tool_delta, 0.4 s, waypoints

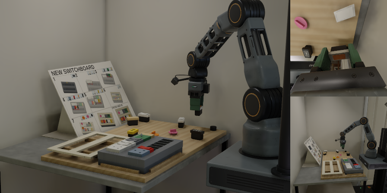R 212 388 1912, 0 100 1, 32 0 95, 48. Base. Camera 504, 0 18 98, 100 -1 0

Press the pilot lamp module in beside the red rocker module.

R513371490501500557491 B500500500
